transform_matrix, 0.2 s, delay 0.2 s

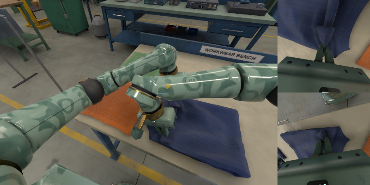R 366 -10 867, -3 -41 -91, 6 91 -41, 8. L 550 -28 865, -2 -39 -92, 7 92 -39, 8. Base. Head 19 49. Camera 184 25 1269, 62 21 -75, 32 -95 0
right matrix: -0.998 0.062 -0.026 0.366 0.067 0.910 -0.408 -0.010 -0.001 -0.409 -0.913 0.867; gripper: 0.008
left matrix: -0.998 0.067 -0.021 0.550 0.070 0.918 -0.391 -0.028 -0.007 -0.391 -0.920 0.865; gripper: 0.008
base: 0.000 0.000 0.000
head: 0.328 0.849

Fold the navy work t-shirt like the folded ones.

right matrix: -0.998 0.060 -0.021 0.366 0.063 0.917 -0.394 -0.008 -0.004 -0.395 -0.919 0.867; gripper: 0.034
left matrix: -0.998 0.068 -0.017 0.550 0.070 0.924 -0.377 -0.026 -0.009 -0.377 -0.926 0.866; gripper: 0.034
